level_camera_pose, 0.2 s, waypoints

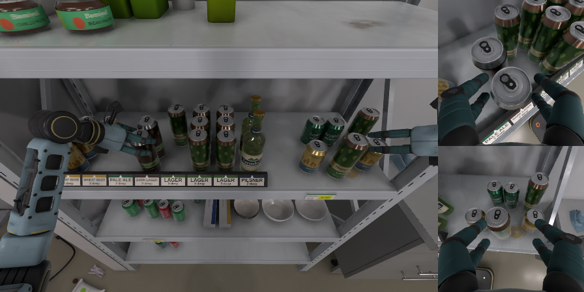R 452 350 365, -6 70 71, 100 1 8, 75, tips 19 -46 131, 19 46 131, -19 46 131, -19 -45 131. L -245 409 428, 41 72 56, 81 0 -59, 71, tips 19 44 130, 19 -43 131, -19 -46 131, -19 45 131. Base. Head 0 45. Camera 556, 0 71 70, 100 0 0
R613588341494570571600501508075t500500500i500500500m500500500r500500500 L439602357541572556581500441071t500500500i500500500m500500500r500500500 B500500500 E500500

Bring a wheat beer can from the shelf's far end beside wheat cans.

R623588354495569573600500506075i500499500m500501500 L436597354541572556581500441073t500500501i500498500m500502500 B499500501
